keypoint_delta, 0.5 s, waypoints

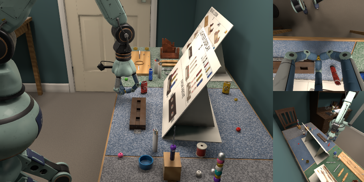R -49 515 944, 0 100 0, 51 0 86, 9, tips 0 -13 132, 11 6 132, -11 6 132. Base. Camera 548, 0 47 88, 100 0 0

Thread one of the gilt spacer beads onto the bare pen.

R537444397505500507495500492t500502499i496498498m503498498
